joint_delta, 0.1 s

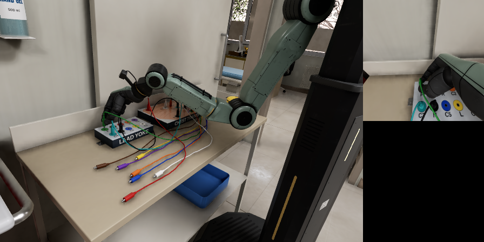R joints -64 16 101 -18 -74 74, 399 566 77, -5 57 -82, 100 1 -5, 0, tips 17 43 148, 22 69 150, 8 54 76, -14 52 67. Torso joints 608. Base. Camera -378 748 424, 76 -51 -40, -52 -85 9

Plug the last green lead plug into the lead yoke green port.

R500498494499509503501t502507498i501493498m500500501r500499500 B500500500
